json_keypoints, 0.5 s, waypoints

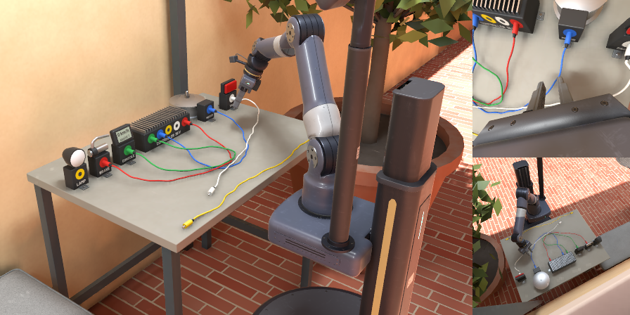R 566 -237 108, 36 21 -91, 50 -87 -1, 26. Base. Camera -562 1315 886, 52 -72 -46, -81 -59 1
{"arm": {"points": [522.9, -262.9, 217.1, 554.6, -217.4, 108.2, 577.3, -257.3, 107.8]}, "base": [0.0, 0.0, 0.000]}

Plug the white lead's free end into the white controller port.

{"arm": {"points": [451.0, -117.3, 217.0, 452.0, -59.6, 109.3, 493.2, -79.7, 108.7]}, "base": [0.2, 0.0, 0.000]}
